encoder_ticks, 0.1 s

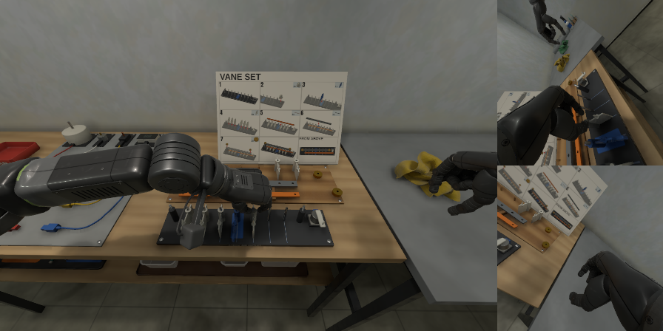R joints 149 93 -111 128 -97 84 -144, 399 -383 973, 0 -1 -100, 100 -1 0, 21, tips 15 21 124, 15 72 125, 6 43 74, -10 40 66, -21 39 59. L joints 98 37 -82 122 78 -54 1, 425 -14 899, 26 -8 -96, -10 99 -10, 4, tips 15 -33 124, 16 -61 125, 7 -44 70, -10 -41 62, -21 -40 56. Torso joints 177. Base. Head 0 32. Camera 168 -1 1265, 74 0 -67, 0 -100 0
3744,3104,781,3500,948,2998,407,21,15,21,124,15,72,125,6,43,74,-10,40,66,-21,39,59,3165,2468,1118,3437,2931,1433,2055,4,15,-33,124,16,-61,125,7,-44,70,-10,-41,62,-21,-40,56,177,0,0,2048,2048,2413

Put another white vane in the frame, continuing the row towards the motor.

3744,3104,781,3500,948,2998,406,21,15,21,124,15,72,125,6,43,74,-10,40,66,-21,39,59,3181,2420,1131,3347,2977,1419,2001,5,15,-33,124,16,-60,125,7,-44,72,-10,-41,64,-21,-40,58,177,0,0,2048,2048,2413
